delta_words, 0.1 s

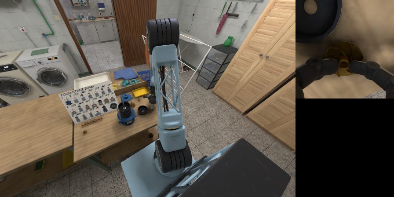R 46 813 637, -6 100 0, 13 1 99, 17, tips 0 -22 158, 30 125 157, 0 18 160, -30 125 156. Base. Camera 1632, 0 73 68, 100 0 0

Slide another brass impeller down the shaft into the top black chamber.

R up 1 close 8t500504500i500500500m500495500r500500500 B500500500
